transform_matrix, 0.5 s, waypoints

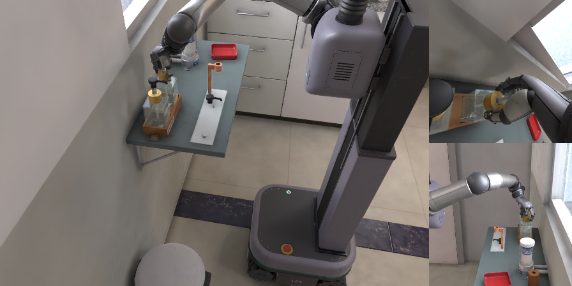R 545 59 132, -2 1 -100, 72 -69 -2, 44, tips 13 11 105, 21 67 106, 5 67 106, -8 35 48. Base. Camera 249 934 742, 11 -70 -70, -99 -17 1
matrix: 0.691 0.722 -0.020 0.545 0.722 -0.691 0.015 0.059 -0.003 -0.025 -1.000 0.132; gripper: 0.044; thumb: 0.013 0.011 0.105; index: 0.021 0.067 0.106; middle: 0.005 0.067 0.106; ring: -0.008 0.035 0.048
base: 0.000 0.000 0.000

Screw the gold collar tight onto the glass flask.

matrix: -0.300 0.954 -0.023 0.544 0.954 0.300 0.019 0.060 0.025 -0.017 -1.000 0.134; gripper: 0.047; thumb: 0.013 0.010 0.105; index: 0.020 0.068 0.106; middle: 0.005 0.069 0.106; ring: -0.008 0.034 0.055
